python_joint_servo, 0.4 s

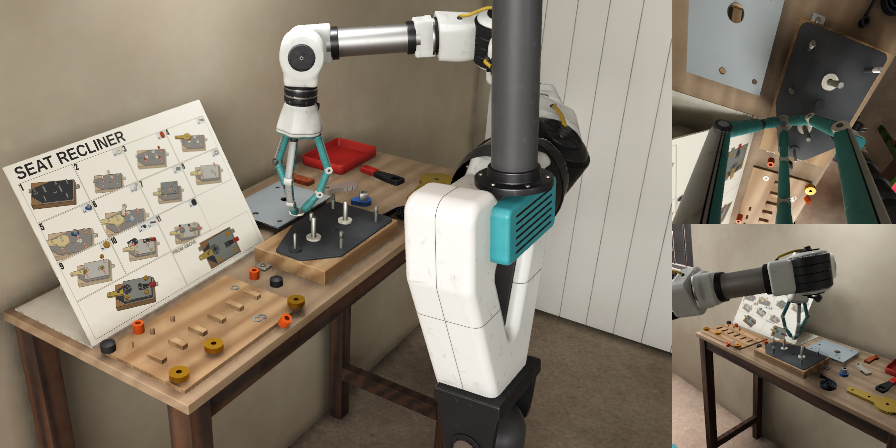R joints 123 58 -116 98 -75 83 47, 531 -263 83, 1 4 -100, -99 17 -1, 14, tips 0 -13 198, 12 7 199, -13 7 199. Torso joints 277. Base. Camera -307 791 708, 52 -73 -44, -81 -58 1
arm.servo_j([2.139, 1.007, -2.020, 1.718, -1.315, 1.456, 0.815])
arm.gripper.move(0.014)
arm.move_thumb(0.000, -0.013, 0.198)
arm.move_index(0.012, 0.007, 0.199)
arm.move_middle(-0.013, 0.007, 0.199)
torso.move(0.277)
base.move(0.000, 0.000, 0.000)

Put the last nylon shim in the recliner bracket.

arm.servo_j([2.121, 1.117, -2.013, 1.659, -1.319, 1.461, 0.661])
arm.gripper.move(0.000)
arm.move_thumb(0.000, -0.008, 0.196)
arm.move_index(0.005, 0.003, 0.196)
arm.move_middle(-0.004, 0.002, 0.196)
